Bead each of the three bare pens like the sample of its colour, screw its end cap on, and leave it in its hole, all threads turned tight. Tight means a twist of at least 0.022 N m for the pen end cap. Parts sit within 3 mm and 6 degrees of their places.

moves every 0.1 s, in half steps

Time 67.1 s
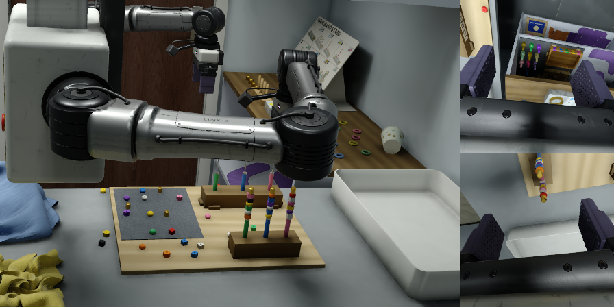C523 R544634586500600500477500597094e542598505 L496639697500600500477500597094e418605720

hold
R500494500 L500494500
R500482500e500482500 L500482500e500482500
R500466500e500466500 L500466500e500464500
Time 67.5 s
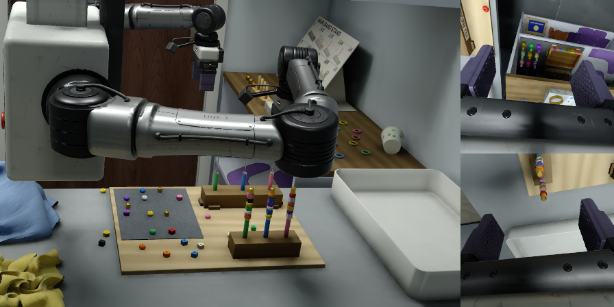C523 R544631586500600500477500597094e542596506 L496637697500600500477500597094e419604720

R502452500e500454500 L502452500e500456500
R500450500e500454500 L500448500e502456500
R500452500e500454500 L500454500e500458500
R500456500e500456500 L500458500e500458500
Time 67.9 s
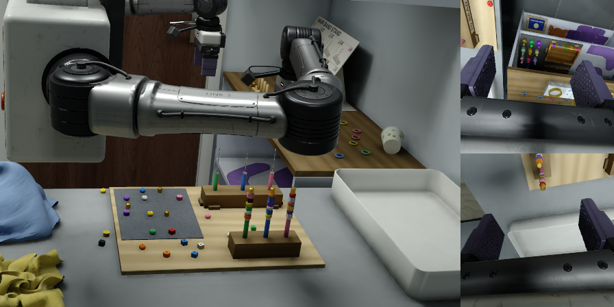C523 R544621587500600500477500597094e542586506 L496626697500600500477500597094e419594720

R500456500e500456500 L500458500e500456500
R500462500e500460500 L500460500e498454500
R500476500e500470500 L500474500e498464500
hold
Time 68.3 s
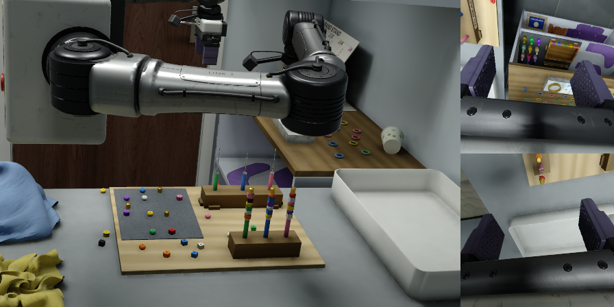C523 R544614587500600500477500597094e542578506 L496619697500600500477500597094e419585720

hold
hold
hold
hold
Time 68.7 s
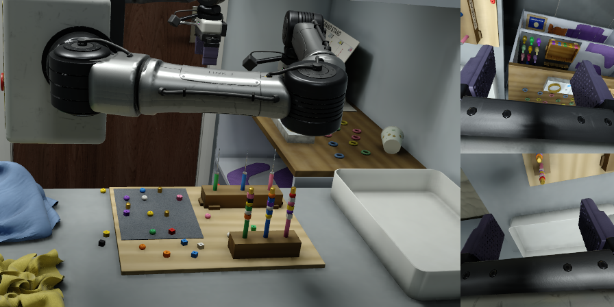C523 R544614587500600500477500597094e542578506 L496619697500600500477500597094e419585720

B498500503
B491500516
B481500533
B473501547
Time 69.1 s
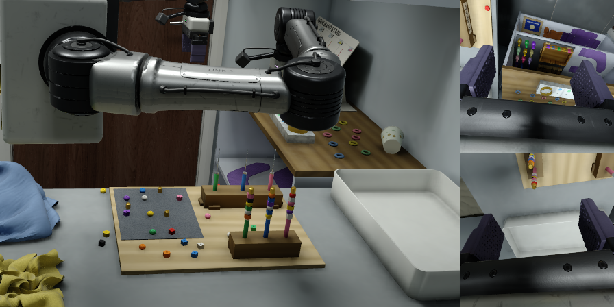C523 R541614591500600500472500596094e541578510 L487619699500600500472500596094e408585719

B470502552
B474502545
B483502529
hold
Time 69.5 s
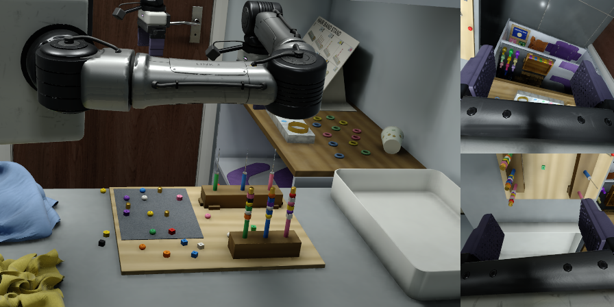C523 R524615604500600500460500592094e537578524 L456619704500600500460500592094e377585713

hold
hold
hold
hold
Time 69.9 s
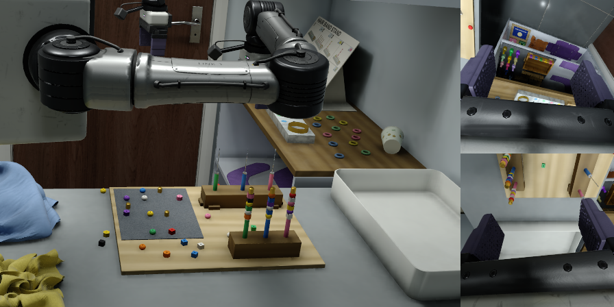C523 R525614604500600500460500592094e537578524 L458619704500600500460500592094e378585714

hold
hold
hold
hold
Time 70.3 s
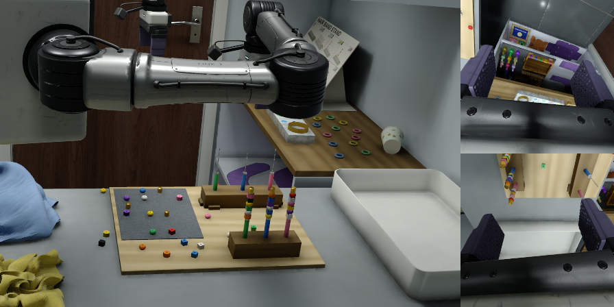C523 R525614604500600500460500592094e537578524 L458619704500600500460500592094e378585714

R503516486501492496500
R509534471503482495500
R513550458504472493500
R512558451507466489500
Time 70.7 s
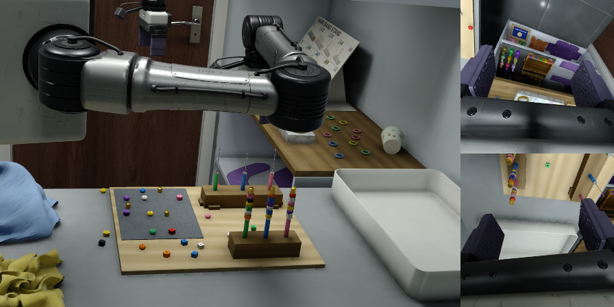C523 R527622597504600503447500585094e537581517 L458619704500600500460500592094e378585714

R513562450507466489500
R515562448509466490500
R515562446508464492500
R513564448508464492500
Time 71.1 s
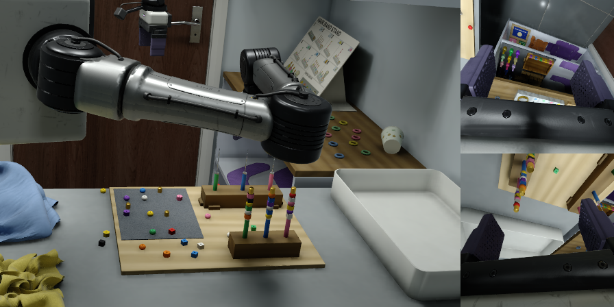C523 R529634587509599510429500570094e536589502 L458619704500600500460500592094e378585714

R513564450510466492500
R514562450510466492500e481524425
R515562448510466492500e478520424
R513558450510466494500
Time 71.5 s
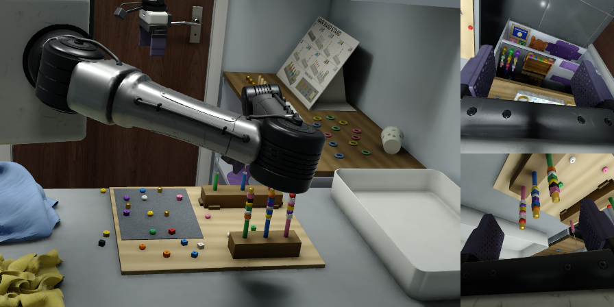C523 R533649575511597521411500546094e532595486 L458619704500600500460500592094e378585714

R510546461507476496500
R506532475505486497500
R503518486
R502508492502498500500
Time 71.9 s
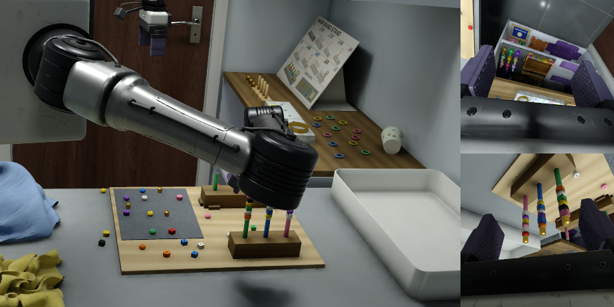C523 R534655570511596525407500538094e528598478 L458619704500600500460500592094e378585714

R500502498
hold
hold
R511488497491500504500 L505510481500502500460
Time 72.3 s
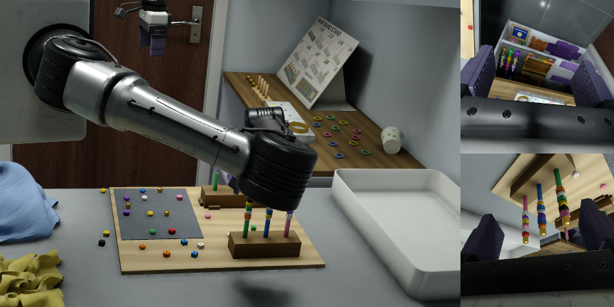C523 R534656570510596525407500537094e528598477 L458619704500600500460500592094e378585714

R522476493482500508500 L508522459500504500460
R535464490473500510500 L516536434500508500460
R538460489470500511500 L519546414500510500500
R531464491475500508500 L522550404500510500500
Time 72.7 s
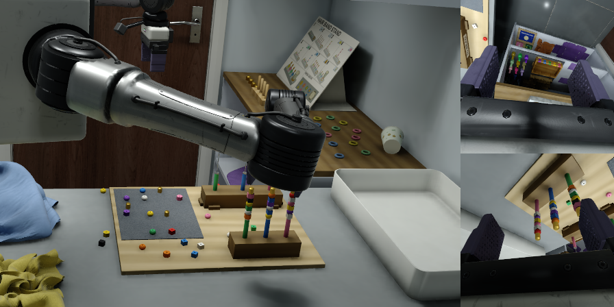C523 R540649568503600509407500537094e531593483 L461626691500600500465500594087e383589714

R522472493482500506500 L520550404498510500460
R511484497489500503500 L520550404498510500460
L522550404500510500460
L522552404500510500467
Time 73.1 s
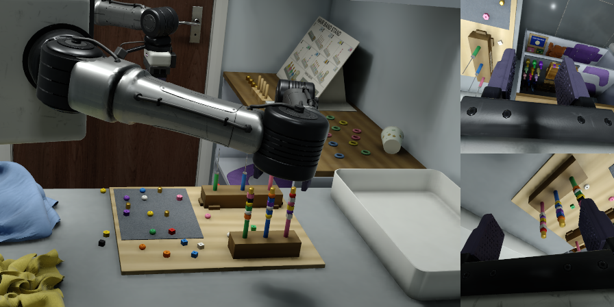C523 R543645567500600500407500537094e533590486 L466639668500600500473499596046e396597714

L522552404498510500500e580546487
L520550404498510500500
L519548406500510500500
L520550404500512500500
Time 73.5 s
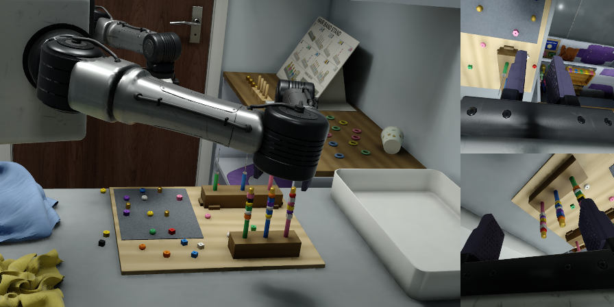C523 R543645567500600500407500537094e533590486 L469648650500600500479500598027e414608710

L522550404500510500500
L522550404500510500500
L522550404500510500500
L520552404498510500500
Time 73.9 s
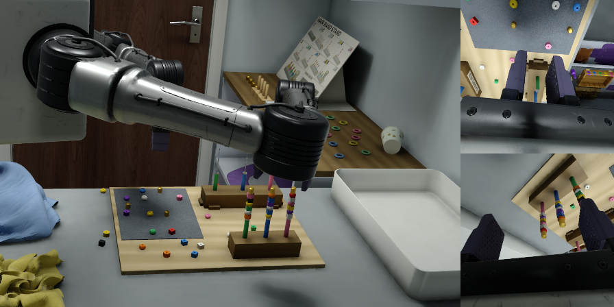C523 R543645567500600500407500537094e533590486 L474659629499600501487499599027e432622699

L520550404498510500500e570548435
L519550406500510500500
R502500500 L521550406500510498500
L520550404498510500500
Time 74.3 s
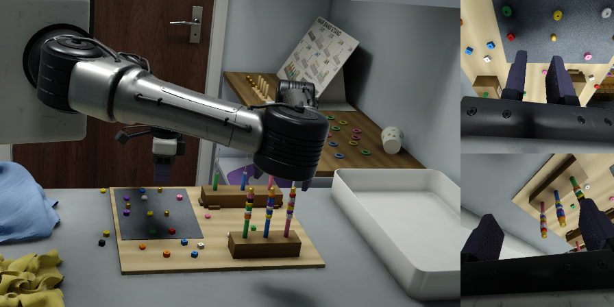C523 R543645567500600500407500537094e533590487 L478670609500600500494500600027e446632683

L520550404498510500500
L521550406500510500500
L519550406500512500500
L519548408500510498500
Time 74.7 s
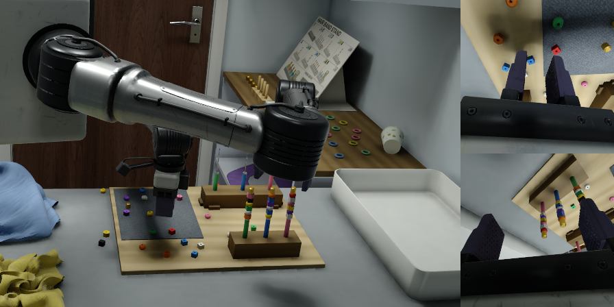C523 R543645567500600500407500537094e533590487 L482681588499600500502500600027e456641665

L517546414499508498500e532520421
L514534435498506500500
L510520461
L504510483
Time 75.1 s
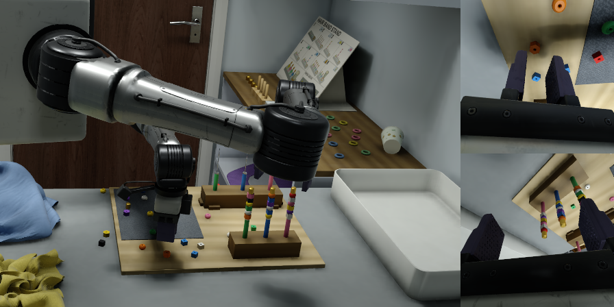C523 R543645567500600500407500537094e533590486 L485689574500600500506500600027e460644652

L501504494
L500500498
hold
hold
L502522500
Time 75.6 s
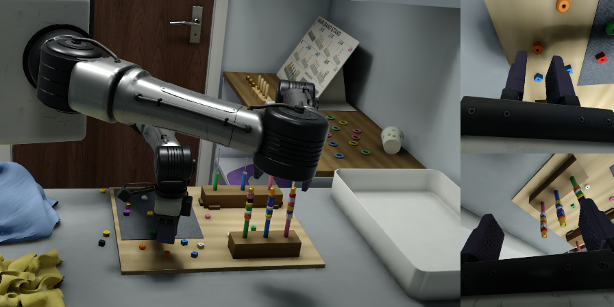C523 R543645567500600500407500537094e533590486 L485689573500600500506500600027e461644651

L504544501500502500500
L502548500
L502540500500502500500
L502528500500502500500
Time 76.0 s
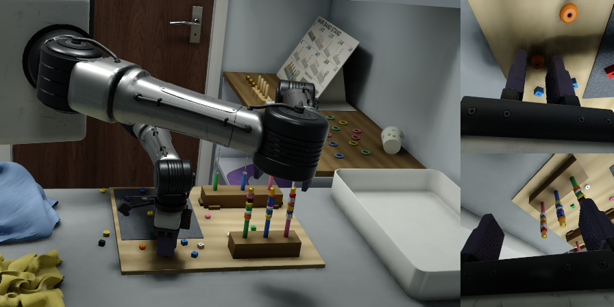C523 R543645567500600500407500537094e533590486 L486698573500600500507500600027e458647650

L502518500
hold
hold
L500500500500500500482
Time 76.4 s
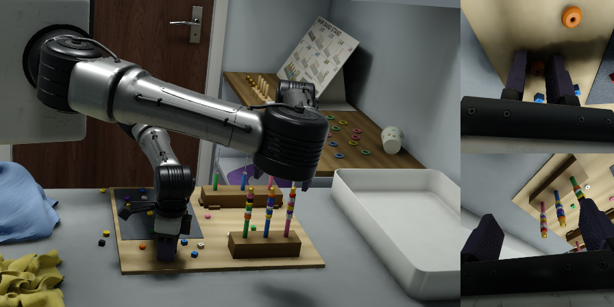C523 R543645567500600500407500537094e533590486 L486701573500600500508500600027e458648649

hold
hold
hold
hold
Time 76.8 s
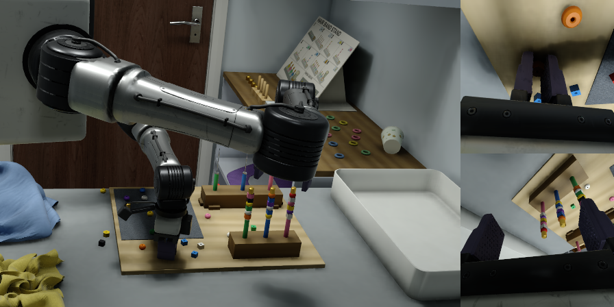C523 R543645567500600500407500537094e533590486 L486701573500600500508500600014e458648649

hold
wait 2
L501480504500500500504
L504460516500502500500
R500500500 L517446541500504500500
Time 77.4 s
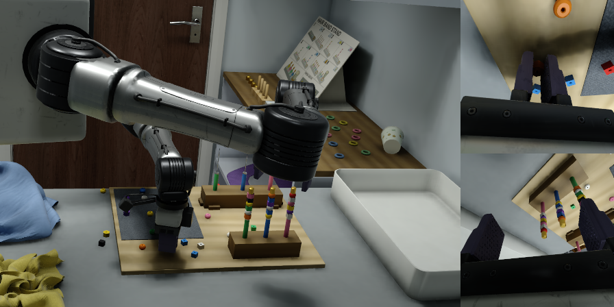C523 R543645567500600500407500537094e533590486 L487695575500600500509500600014e458646651

L525440566500506500500
L529440581500508500500e505450569
L528444585500508500500
L530444586502508500500
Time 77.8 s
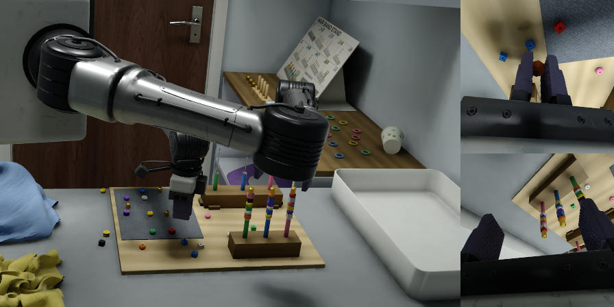C523 R543645567500600500407500537094e533590486 L493682592500600499514500599014e459637665

L531444584502508500500
L531444584500508500500
L530446586500508500500
L530446586500508500500
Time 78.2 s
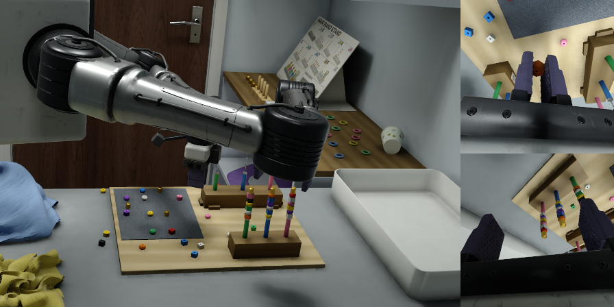C523 R543645567500600500407500537094e533590486 L500670610500600500521500598014e457626678

L530446586500508500500
L530446586500508500500
L530450588502508500500
L532462588502508500500
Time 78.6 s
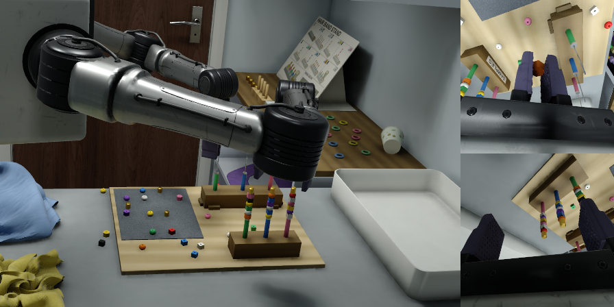C523 R543645567500600500407500537094e533590486 L505660627500600500526500597014e452617689

L531476584500506500500
L523488563500504500500
L515496541
L507502520
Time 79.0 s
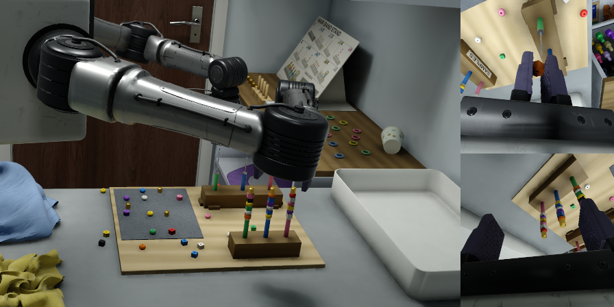C523 R543645567500600500407500537094e533590486 L511657641500600500529500596014e449612694

L502502509
hold
L500500500
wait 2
L500508500e500496502
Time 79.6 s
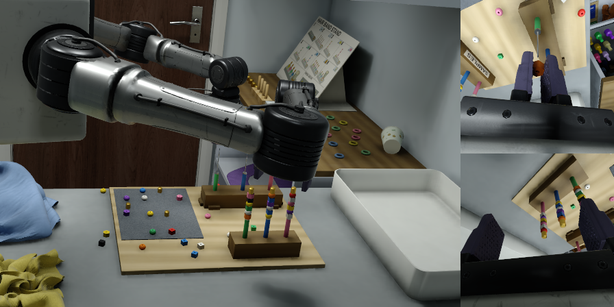C523 R543645567500600500407500537094e533590486 L511657642500600500529500596014e448612694

L500518500
L500520502
L500520500
L500528500
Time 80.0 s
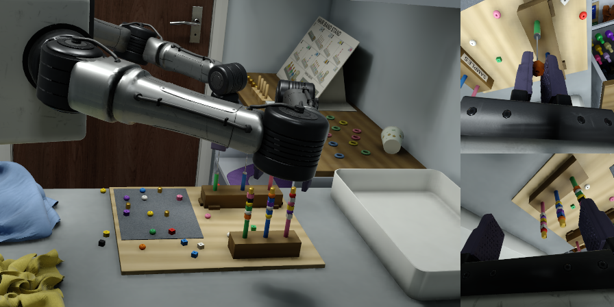C523 R543645567500600500407500537094e533590486 L511661642500600500529500596014e448613694

L500538500
L500548500
L500552500
L500544500
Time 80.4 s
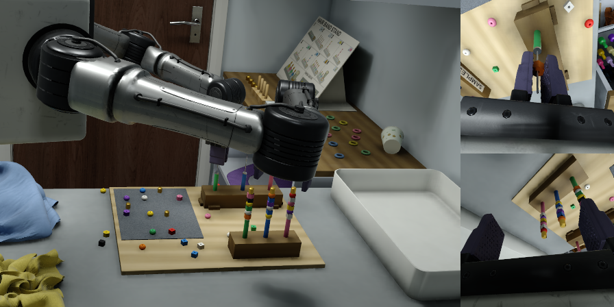C523 R543645567500600500407500537094e533590486 L511672642500600500529500596014e447618692

L500530500
L500516500
hold
hold
L500500500500500500514
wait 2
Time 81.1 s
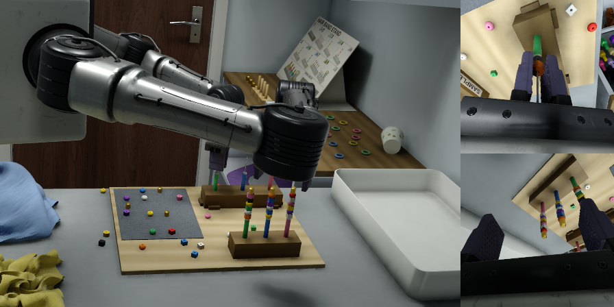C523 R543645567500600500407500537094e533590486 L511675642500600500529500596014e447619692

hold
hold
hold
L500496500
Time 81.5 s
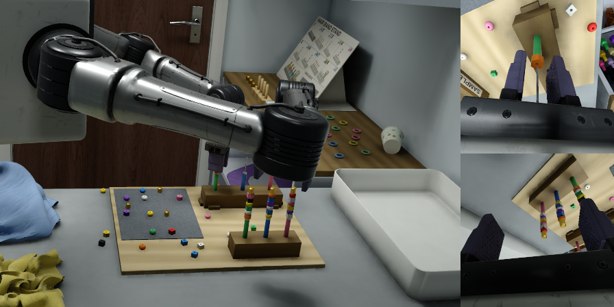C523 R543645567500600500407500537094e533590486 L511675642500600500529500596028e447619692

L500478500
L500454500
L502424499500504500500
L504408493500506500500
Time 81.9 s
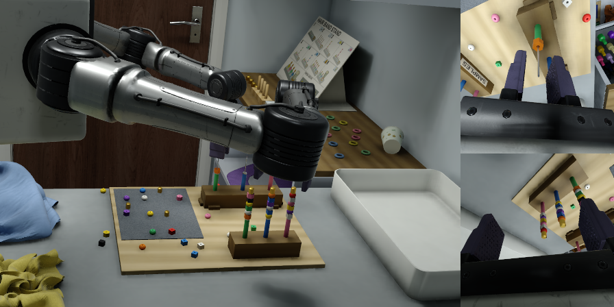C523 R543645567500600500407500537094e533590486 L511665642500600500530500595028e447616693

L508426475500512500500e525462498
L512460453500518500500
L516510434500524502500
L521552423500526502500
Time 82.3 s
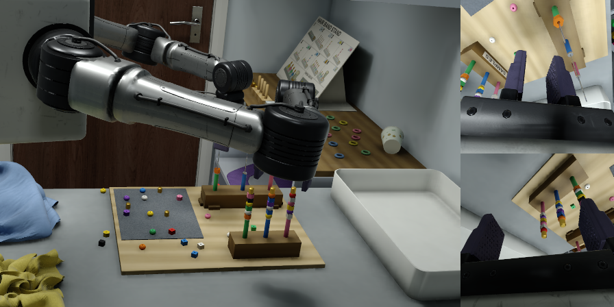C523 R543645567500600500407500537094e533590486 L513656633500600500542500591028e454611689

L521574423500526500500
L519576424500526498500
L518578426500528500500
L521578425500528500500
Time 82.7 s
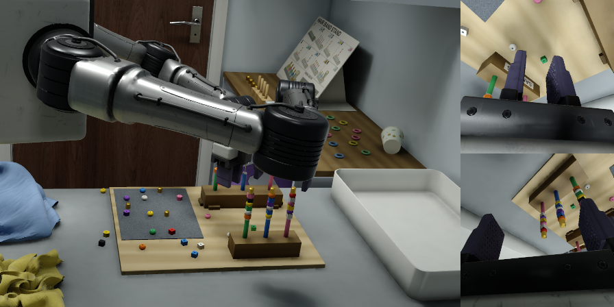C523 R543645567500600500407500537094e533590486 L518675615499600500561500579028e463620676

L520576427498526500500
L519570433499524498500
L512550451500518498500
L508530469e514508470
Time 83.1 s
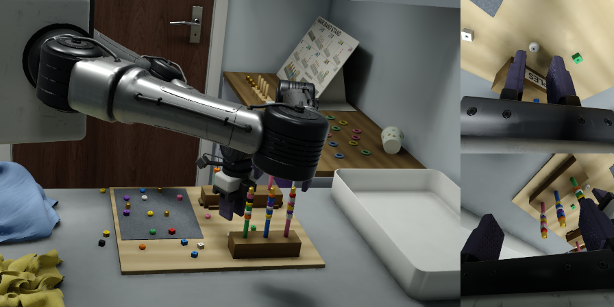C523 R543645567500600500407500537094e533590486 L521688602500600500573500569028e468627663

L505516487500502500500
L503506497500502500500
L500502498
hold
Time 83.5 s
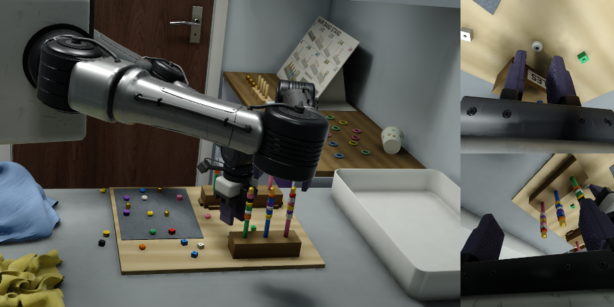C523 R543645567500600500407500537094e533590486 L522689601500600500573500568028e469627661

hold
hold
L500522500
L500542500
L498548500
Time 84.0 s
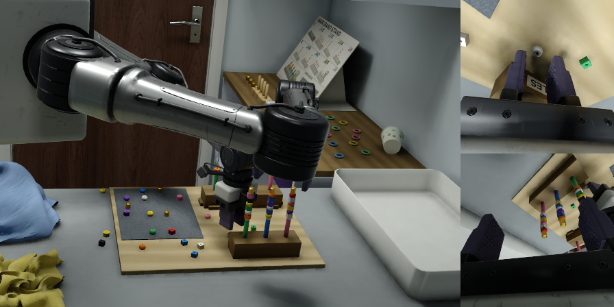C523 R543645567500600500407500537094e533590486 L522694601500600500573500568028e468629659

L498540501
L500528502
L502518500
hold
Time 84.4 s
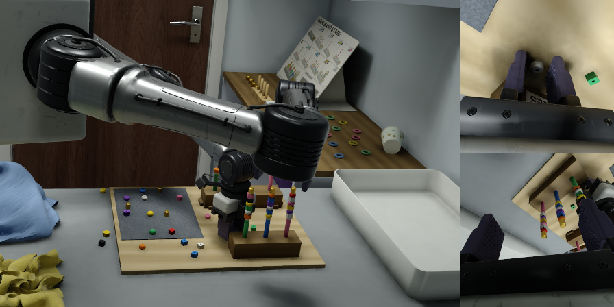C523 R543645567500600500407500537094e533590486 L522700601500600500573500568028e467632657

hold
hold
L500500500500500500481
hold
hold
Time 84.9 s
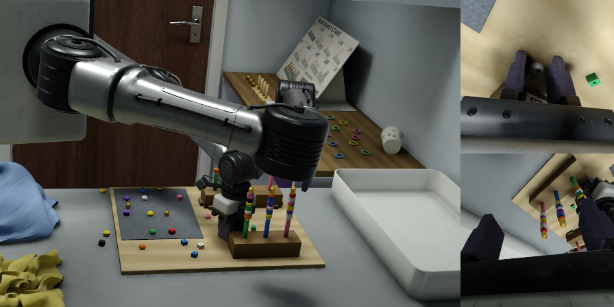C523 R543645567500600500407500537094e533590486 L522701601500600500573500568028e467632657

hold
hold
hold
hold
hold
L500500500500500500504
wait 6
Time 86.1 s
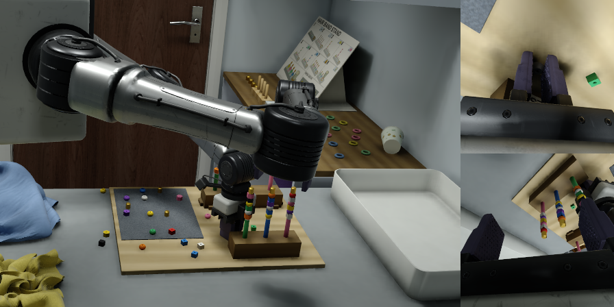C523 R543645567500600500407500537094e533590486 L522701601500600500573500568015e467632657

L500478502
L499454504
L495428519500496500500
L490414539500492500500e495458554
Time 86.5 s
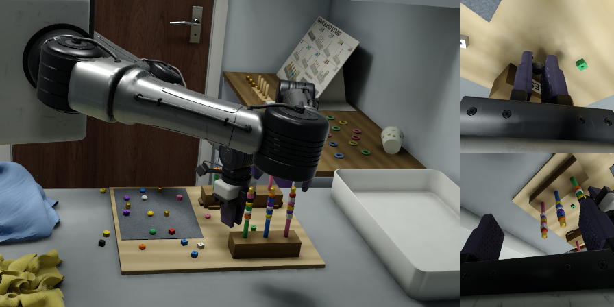C523 R543645567500600500407500537094e533590486 L521689603500600500572500569015e467629661

L486412556500492500500e488452567
L483418568500492500500
L480422573500490502500
L479424575500490502500
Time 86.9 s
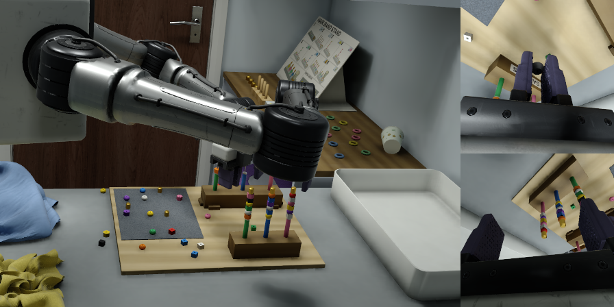C523 R543645567500600500407500537094e533590486 L517672618500600500567500574015e463619676

L479424575500490502500
L479426575500490500500
L478438579500490500500
L478456581502492500500
